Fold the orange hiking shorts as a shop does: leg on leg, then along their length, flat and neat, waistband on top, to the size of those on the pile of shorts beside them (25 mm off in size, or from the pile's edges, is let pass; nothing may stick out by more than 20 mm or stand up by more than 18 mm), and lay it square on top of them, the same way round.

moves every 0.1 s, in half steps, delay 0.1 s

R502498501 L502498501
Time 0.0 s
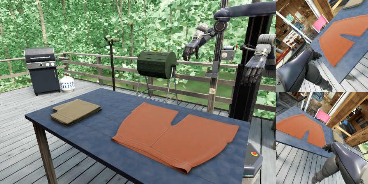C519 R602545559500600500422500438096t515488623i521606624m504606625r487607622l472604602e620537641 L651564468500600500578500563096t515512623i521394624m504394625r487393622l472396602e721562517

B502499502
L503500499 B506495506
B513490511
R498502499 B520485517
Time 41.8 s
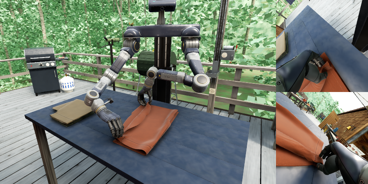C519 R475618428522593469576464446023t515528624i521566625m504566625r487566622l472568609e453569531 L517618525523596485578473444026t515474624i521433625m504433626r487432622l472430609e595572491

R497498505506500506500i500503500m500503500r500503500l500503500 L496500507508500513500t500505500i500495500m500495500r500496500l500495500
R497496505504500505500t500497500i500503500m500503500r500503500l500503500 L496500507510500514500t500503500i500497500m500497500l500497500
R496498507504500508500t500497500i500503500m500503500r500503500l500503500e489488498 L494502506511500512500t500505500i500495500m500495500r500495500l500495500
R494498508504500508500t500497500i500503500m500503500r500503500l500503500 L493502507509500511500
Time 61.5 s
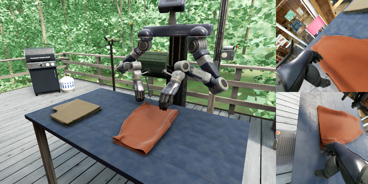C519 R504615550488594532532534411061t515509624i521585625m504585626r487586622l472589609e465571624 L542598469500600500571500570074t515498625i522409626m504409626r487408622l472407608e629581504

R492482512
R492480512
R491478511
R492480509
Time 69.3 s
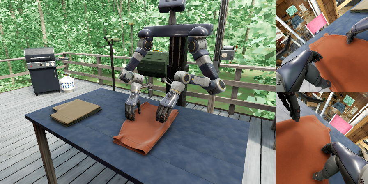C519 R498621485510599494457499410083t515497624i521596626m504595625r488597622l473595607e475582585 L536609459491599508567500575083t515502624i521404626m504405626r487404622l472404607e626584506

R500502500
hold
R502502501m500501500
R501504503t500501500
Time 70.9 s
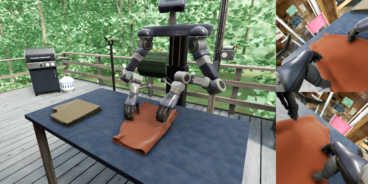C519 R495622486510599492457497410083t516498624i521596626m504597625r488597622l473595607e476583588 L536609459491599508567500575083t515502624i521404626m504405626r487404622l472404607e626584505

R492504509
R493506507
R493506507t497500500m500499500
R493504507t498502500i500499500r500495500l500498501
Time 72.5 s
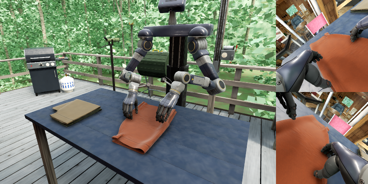C519 R493620488510599493457498410069t515505625i521589626m504589625r488585622l473586610e476583590 L536609459491599508567500575083t515502624i521404626m504405626r487404622l472404607e626584505

R501482503501498503500t500497499i500504499m500503500r500508500l500503499
R499482504501496503500t500493500i500507500m500507500r500512500l500509498
R499484504m500506500r500510500
hold
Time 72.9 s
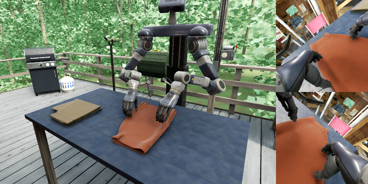C519 R493616488509599494460498409079t515500625i521594625m504594625r488594622l473592608e474582589 L536609459491599508567500575083t515502624i521404626m504405626r487404622l472404607e626584505

Ri500501500l500503499
hold
R499498504500496500500m500499500r500499500
R502494508500492500500t500507501i500496501m500498500
R501490513499486502500t501500500i500499500m500499500r500498500l500499501
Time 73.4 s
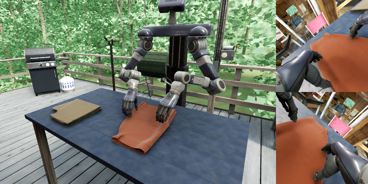C519 R493616488509599494461498408083t515498625i521596626m504596625r488596622l472597606e474582589 L536609459491599508567500575083t515502624i521404626m504405626r487404622l472404607e626584506

R500490514501482503500t500510501i500495501m500497500
R499490516502480501500t500498499i500500499m500498500r500498500l500498501
R502488518502478501500t500500499i500499499
R501488520501476503500t500504500i500498500m500497500r500497500l500497501
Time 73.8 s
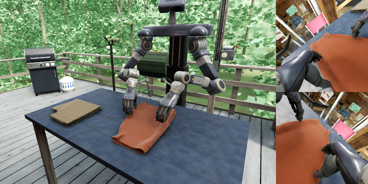C519 R493614491509600496473498404073t515504626i521592626m504593625r488594622l472595607e471580592 L536609459491599508567500575083t515502624i521404626m504405626r487404622l472404607e626584505

R501490520501474503500t500500499i500498500m500498500l500498501
R502488523502470501500t500501500i500499500m500499500r500496500l500497501
R502488523502468501500t500508500i500494500m500498500e473476515
R502490523501468503500t500502500i500498500m500497500l500496501e473476515
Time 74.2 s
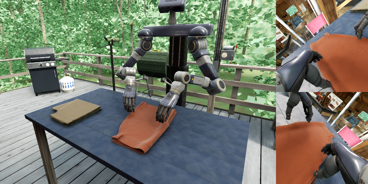C519 R493611495507600498493499400072t515504625i521590626m504591625r488591622l472593608e467578596 L536609459491599508567500575083t515502624i521404626m504405626r487404622l472404607e626584505

R502492523501468503500t500506500i500497500r500497500e477478513
R504494522501466503500t501515499i500492500m500494500r500495500l500496501e479480510
R506494523501464503500t500500499i500499500m500499500l500498500e480478508
R506498523502464501500t500509499i500494500m500495500r500496500l500496500
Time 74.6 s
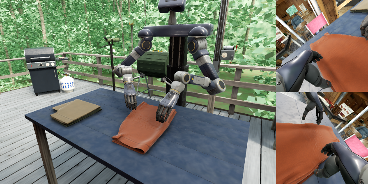C519 R494610500505600500519499402059t515512625i521585626m504587625r488587622l472588609e462573599 L536609459491599508567500575083t515502624i521404626m504405626r487404622l472404607e626584506

R504500522501464503500t499495500i500499500l500498500
R505500521501466503500t499500500i500496500m500495500r500496500l500497500
R505500521501466503500t500501500i500499500m500499500l500498500
R505502521501466503500t501511499i500495500m500498500r500496500l500496500
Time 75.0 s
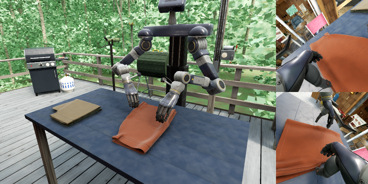C519 R494610505503600502545500410053t515514624i521581626m504582625r488583622l472584609e459569600 L536609459491599508567500575083t515502624i521404626m504405626r487404622l472404607e626583506

R505502521499466502500t500502500i500498500
R507504519499468502500t500510499i500493499m500495499r500497500l500497500
R506504516499472504500t499497501i500499500m500497500e490488493
R506504516501472503500t500499500i500499500m500499500r500497500l500497500e489488491
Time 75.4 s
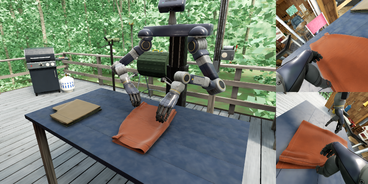C519 R495610509501600502566501425043t515520624i521577626m504580625r488579622l472580609e457567600 L536609459491599508567500575083t515502624i521404626m504405626r487404622l472404607e626583506

R504506515501474503500i501500500m500497500e494492491
R505506513499478502500t500501500i500499500m499500500r500497500l500497500e497494493
R507504512499480502500t500507500i500496500m500499500
R505504511501482503500t500501500i500498500m500497500r500498500
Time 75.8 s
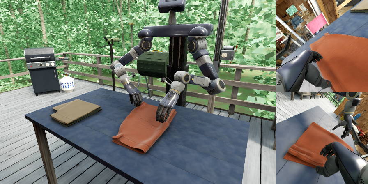C519 R496612512498600502579502439041t515520624i521575625m504577625r488576622l472577609e456565599 L536609459491599508567500575083t515502624i521404626m504405626r487404622l472404607e626583505

R504504508502484501500t500505499i500496499m500497500l500499500
R503504507500490500500t500497500i501500500m500497500
Ri500501500
hold
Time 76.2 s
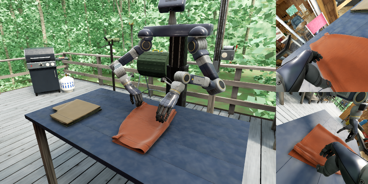C519 R497613513497600502586503449034t515524624i521572625m504574625r488574622l472576609e456565598 L536609459491599508567500575083t515502624i521404626m504405626r487404622l472404607e626583506

R502498501500500500500
hold
R502498504
R506498509
R509500516t500499500l500501500
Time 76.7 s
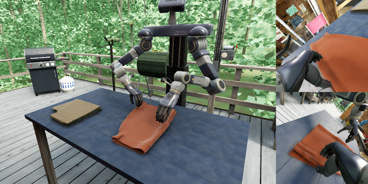C519 R497613514497600502586503449037t515521624i521573625m504573625r488574622l472576609e456565598 L536609459491599508567500575083t515502624i521404626m504405626r487404622l472404607e626583506

R512500518
R515500520501502503500i500501500m500501500r499501500
R516500523t500499500
R516500523t500498500i500502500m500502500r500502500l500501500
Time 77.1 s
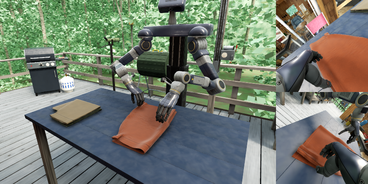C519 R499613517496600502586504449038t515520624i521573625m504573625r488574622l472576609e456566601 L536609459491599508567500575083t515502624i521404626m504405626r487404622l472404607e626583506

R516500523502502501500i500501500m500501500
R516500523i500501500m500501500l500502500
R515500520i500501500m500501500
R514502519500502500500t500499500r500501500
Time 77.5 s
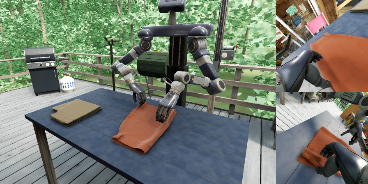C519 R503613522496600503585505448041t515518624i521575625m504575625r488576622l472577609e457567605 L536609459491599508567500575083t515502624i521404626m504405626r487404622l472404607e626583506

R512504518
R512508515e499500509
R510514514e500500507
R507516512e506506509
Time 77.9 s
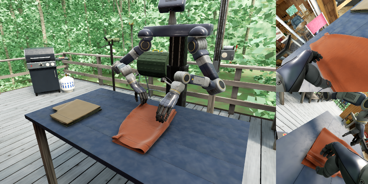C519 R505614526496600503584505447043t515518624i521576625m504576625r488577622l472578609e458568608 L536609459491599508567500575083t515502624i521404626m504405626r487404622l472404607e626584505

R508518510
R506518509
R504516505
R502510504
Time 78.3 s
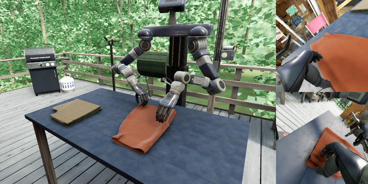C519 R507618528496600503585505447043t515518624i521576625m504576625r488577622l472578609e459569610 L536609459491599508567500575083t515502624i521404626m504405626r487404622l472404607e626584505

hold
R502500501
Rr500497500l500497500
Rt501506500i500497500m500498500r500494500l500494500
Rt500502500i500498500r500498500l500498500
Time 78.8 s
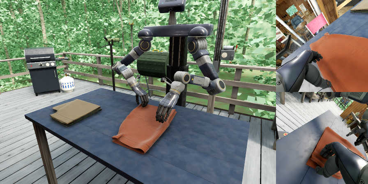C519 R507620528496600503585505447043t515518624i521576625m504576625r488576622l472578609e460570610 L536609459491599508567500575083t515502624i521404626m504405626r487404622l472404607e626584505

Rt501508499i500496500m500498500r500496500l500497500
Rt500501500m500497500r500499500l501500500
Rt500505500m500499500r500496500l500496500
Rt501512498i500493499m500496499r500497500l500496500
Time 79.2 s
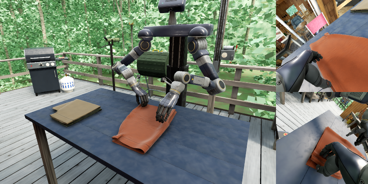C519 R507620528496600503585505447034t515524624i521572625m504574625r488571622l472574609e460570610 L536609459491599508567500575083t515502624i521404626m504405626r487404622l472404607e626584505

Rt500501500i500499500m500499500r500497500
Rt501510498i500493499m500495499r500496500l500496500
Rt499494501i500501500m500498500r500501500l500501500
Rt499500500i499500500m500501500r500498500l500498500
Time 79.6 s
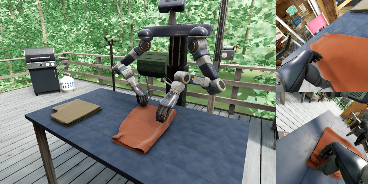C519 R507620528496600503585505447025t516529623i521568625m504571625r488568622l472569609e460570610 L536609459491599508567500575083t515502624i521404626m504405626r487404622l472404607e626584505

R501500503t500503500i500499500m500500501r500498500l500498500
Rt500509498i500496499m500499500
Rt501516495i500491498m500495499
Rt502523491i500487497m500492498r500498500l501498500
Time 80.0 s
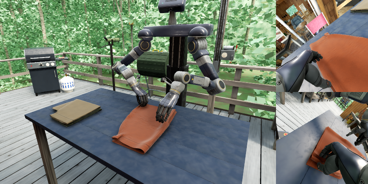C519 R507620528496600503585505447020t516533623i521566625m504570625r488565622l472567609e460570610 L536609459491599508567500575083t515502624i521404626m504405626r487404622l472404607e626584505

Rt503523490i499486496m500492498
R499498502t503518492i499488496m500493498r500497500l500497500
Rt503517492i499486495m500494498r500497500l500497500
Rt503514494i500486495r500496500l500496500
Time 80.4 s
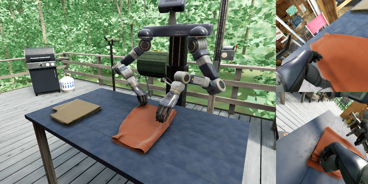C519 R507620528496600503585505447000t516548618i520561624m504561623r488563622l473565609e460570610 L536609459491599508567500575083t515502624i521404626m504405626r487404622l472404607e626584505

Rt503514493i500484495m501496499r500496500l500496500
Rm501496499
Rt503516492i499482494m500495499r500498500l500498500
Rt503519490i499481493m500494499r500498500l500498500
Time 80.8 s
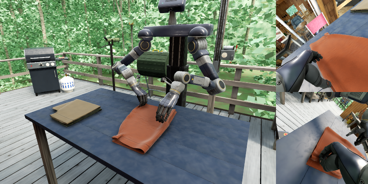C519 R507620528496600503585505447000t516549619i521561625m504559623r488559622l472560609e460570610 L536609459491599508567500575083t515502624i521404626m504405626r487404622l472404607e626584505

Ri499481492m500495498r500498500l500498500
R501500503t503517490i498481492m500495498r500497500l500497500
Ri498483493m500495498r500497500
Rt500486507i499501501m500502503r500496500l500496500
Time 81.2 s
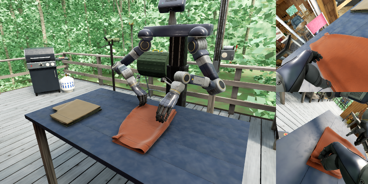C519 R507620528496600503585505447000t515554617i522556624m504556622r488556622l472558609e460570611 L536609459491599508567500575083t515502624i521404626m504405626r487404622l472404607e626584505

Rt500488507i500498501m500500503r500494500l500494500
Ri498497501m500499503r500494500
Rt501496504i499495500m500496501r500495499l501495500
Rt501501501i500494500m500494500
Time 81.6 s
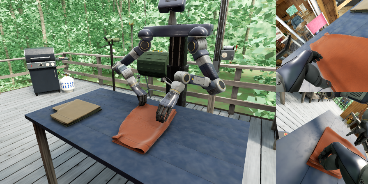C519 R507620528496600503585505447000t514544623i521556626m504556626r488550622l472552610e460570611 L536609459491599508567500575083t515502624i521404626m504405626r487404622l472404607e626584505

Rt501504500i500494499m500494499
Rt501503500i500496499m500498499r500503500l500501500
R502500501502500501500t501492499i500506499m500507499r500508500l499510500
R503500499505500503500t501496499i500502499m500503499r500504500l499507500
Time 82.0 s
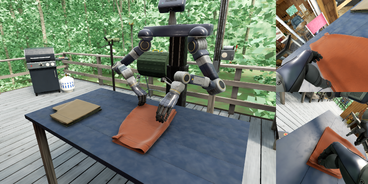C519 R507620528496600503585505447000t514543625i522552626m504551626r488548621l473550610e460570611 L536609459491599508567500575083t515502624i521404626m504405626r487404622l472404607e626584505

R504502498507500504500t501492499i500507499m500508500r500508500l499510500
R503502499507502504500t500498500i499502500m500501500r500504500l501503500
R502502501506502506500t500493500i499507500m500507500r500509500l501507500
R502500501506500506500t500497500i500502500m500502500r500504500l501502500
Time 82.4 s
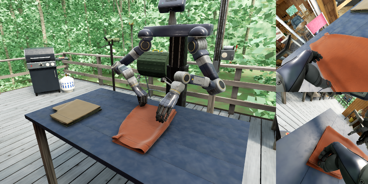C519 R507620528493599507584510447006t515537624i521558625m504558625r488556621l472560610e459569607 L536609459491599508567500575083t515502624i521404626m504405626r487404622l472404607e626584505

R502500501505500503500t500492500i500505500m500506500r500506500l500506500
Rt500495500i500502500m500502500r500502500l500502500
R497500505t500495500i500504500m500504500r500504500l500504500
R496500507
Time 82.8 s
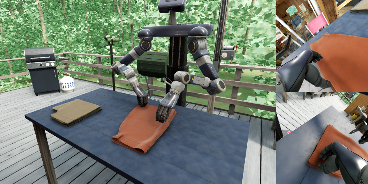C519 R507621528490599510583514447016t515531624i521562625m504562625r488563621l472565610e458568604 L536609459491599508567500575083t515502624i521404626m504405626r487404622l472404607e626584505

R496500507
R496500507
R496498507
R497498505
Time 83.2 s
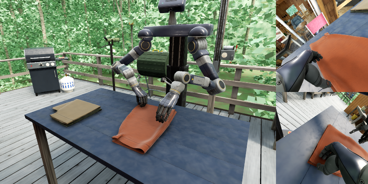C519 R506621529490599510584514447021t515529624i521565625m504565625r488565621l472567610e458568606 L536609459491599508567500575083t515502624i521404626m504405626r487404622l472404607e626584505

R495500504
R495500504t500501500
R494500506
R496500507
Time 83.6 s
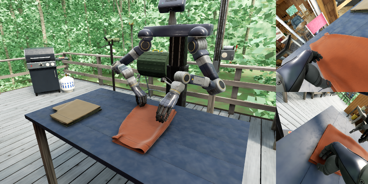C519 R505621530490599510584514447021t515528624i521565625m504565625r488565621l472567610e458568607 L536609459491599508567500575083t515502624i521404626m504405626r487404622l472404607e626584505

R496498507
R494498506
R495500504
R495500504
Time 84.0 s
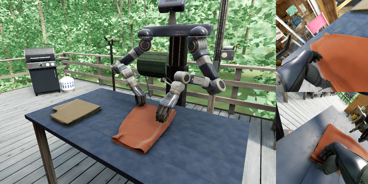C519 R503621531490599510584514447020t515529624i521565625m504565625r488565621l472567610e458567609 L536609459491599508567500575083t515502624i521404626m504405626r487404622l472404607e626584505

R494500506
R494500506
hold
hold
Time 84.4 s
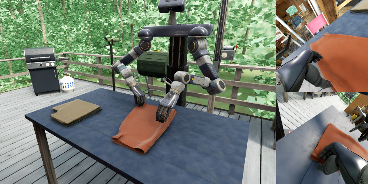C519 R502621531490599510584514447020t515529624i521565625m504565625r488565621l472567610e458567610 L536609459491599508567500575083t515502624i521404626m504405626r487404622l472404607e626584505

R498498503t500499500l500501500
R497498505t500498500i500501500m501501500r500501500 L501498503
R497500505 L499498504
R497500505i500502500m501502500r500502500l500502500
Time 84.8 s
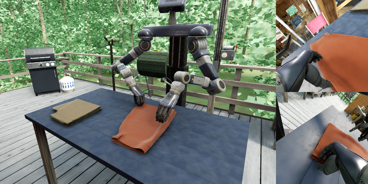C519 R501621532490599510583514447022t515529624i521565625m504565625r488565621l472568610e458567610 L536609459491599508567500575083t515502624i521404626m504405626r487404622l472404607e626584505

R497500505i500501500 L499500504
R497500505t500498500i500502500m500502500r500502500l500503500 L499500504500498500500
R495498504500502500500m499502500
R495494504500504500500t500496500i500503500m499504500r500503500l500503500
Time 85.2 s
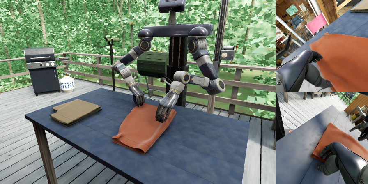C519 R500621532490599510584514447025t515527624i521567625m505568625r488568621l472570610e458567611 L536609459491599508566500575083t515502624i521404626m504405626r487404622l472404607e626584506

R494486501500506500500 L499500504
R494480501498506499500t500496500i500504500m500503500r500504500l500503500
R496478499498506499500m500501500
R494476498498508499500t500496500i500504500m500502500r500504500l500504500 L499498504497498501500
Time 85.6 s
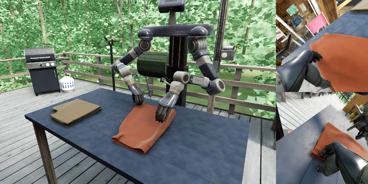C519 R499618533491599510582513444033t515523624i521570625m504572625r488571621l472573610e458566613 L536609460491599508566500575083t515502624i521404626m504405626r487404622l472404607e625584506

R493478496499512497500i500502500
R494482494499514497500t500496500i500503500m500503500r500503500l500504500 L501500506
R495486489498518499500
R496488485498522499500t500496500i500504500m500504500r500503500l500503500 L501500503
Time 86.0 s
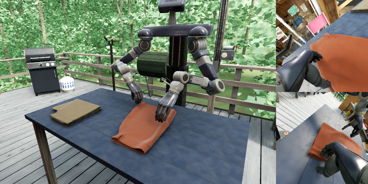C519 R497614531494599510577512437039t515520624i521574625m504574625r488575621l472577610e457566614 L535609461491599507565501576083t515502624i521404626m504405626r487404622l472404607e625585507

R495488482499524497500e499500497 L501500503
R495488479499524497500t500496500i500504500m500504500r500504500l500504499 L501502503
R495490475498524499500 L501502503500498500500
R496490473497524498500t501496500i500503500m500503500r500504500l500504500 L501500503
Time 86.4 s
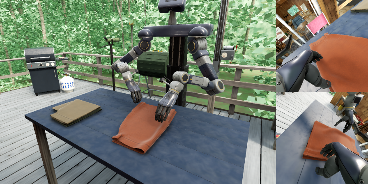C519 R496611527497599511564510424047t514516624i521578625m504578625r488578621l472580610e458566613 L535610461491599507565501576083t515502624i521404626m504405626r487404622l472404607e625585507

R496490471497526498500 L499500504
R497490469499526497500t500497500i500503500m500503500r500504500l500503500
R495492468499524497500t500497500i500503500m500503500 L499500504
R495494468498524499500t500497500i500504500m500504500r500503500l501503500 L501502503500498500500
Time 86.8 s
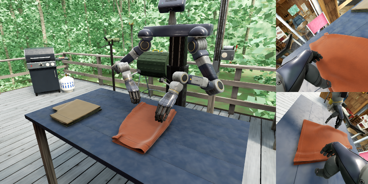C519 R495609520501600510548508413054t515512624i521581625m504581625r488582621l472584609e459568610 L535610461491599507565501576083t515502624i521404626m504405626r487404622l472404607e625585508

R496494471497526498500t500497500i500503500r500503500l501501500 L501502503
R497496472497526498500t500497500i500503500m500503500r500503500l500503500 L502500504
R496496473497524498500t500497500i500503500m500503500r500503500l500501500 L501500506497500501500
R498498474498524499500t500497500i500503500m500503500r500503500l500503500 L501502503
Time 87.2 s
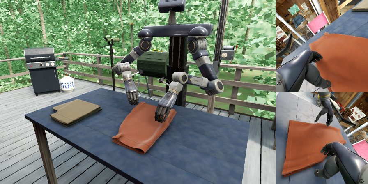C519 R494608513505600508531506405062t515508624i521585625m504585625r487586621l473587609e460571606 L535611462491599507564500577083t515502624i521404626m504405626r487404622l472404607e625585508

R498500474498524499500l500502499 L501502503500498500500
R499502473496522499500t500497500i500503500m500503500r500503500l500503499 L501502503
R500502471496522499500e506508480 L501502503
R500504471498522499500t500497500i500503500m500503500r500503500l501501500 L501502503
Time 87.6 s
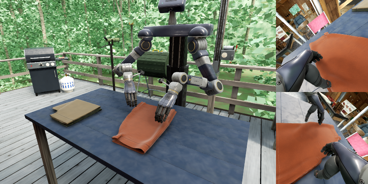C519 R494608506507600505513504401068t515506624i521588625m504588625r487589621l472590609e462573602 L535611462491599506563501578083t515502624i521404626m504405626r487404622l472404607e624586509

R499504473497522501500l500501500 L501502503
R499504473496522499500t500497500i500502500m500502500r500502500l500502499 L501502503
R498506474496522499500 L502502504499498502500
R500506476498522499500t500497500i500502500m500502500r500502500l500503499 L502502504
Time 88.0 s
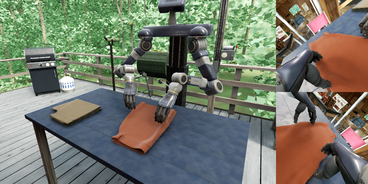C519 R494609500508600501496502400073t515503624i521591625m504591625r487592621l472592608e464575597 L535612462491599506563501578083t515502624i521404626m504405626r487404622l472404607e624586510

R500506478498522499500 L499502504
R499508480497520501500t500498500i500503500m501503500r500503500l499505498 L499502502498500499500
R501508484497520501500 L501502503
R500506486496520499500t500498500i499502500m500503500r500502500l500502499 L501502503
